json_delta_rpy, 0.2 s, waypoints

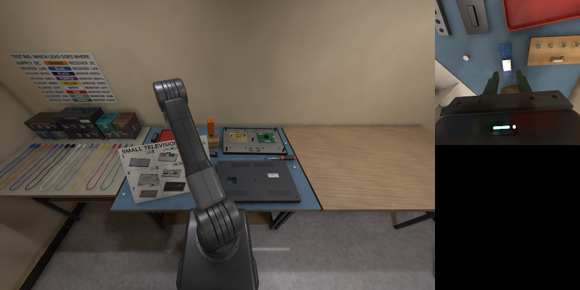R 659 187 61, -1 -17 -98, 100 -9 0, 37. Base. Head 0 45. Camera -86 2 757, 71 0 -71, 0 -100 0

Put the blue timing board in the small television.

{"arm": {"position": {"x": 0.0, "y": 0.0, "z": -10.0}, "rotation": {"roll": 0.5, "pitch": 0.1, "yaw": 0.0}}, "base": {"forward": -0.1, "left": 0.4, "turn_left": 0.0}, "head": {"pan": -0.3, "tilt": 0.0}}
